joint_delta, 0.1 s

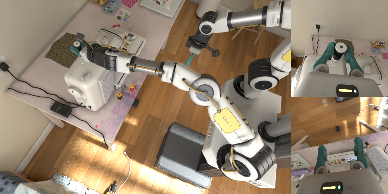R joints -8 -4 -10 129 -1 55 -1, 355 -190 316, 0 0 -100, 0 100 0, 72. L joints -31 65 -49 51 -74 -18 -66, 785 41 378, 92 -18 -34, -19 -98 0, 20. Torso joints 692. Camera 413 401 950, 7 -44 -90, -91 -39 12

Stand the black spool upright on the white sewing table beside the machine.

L500492491493458493545499
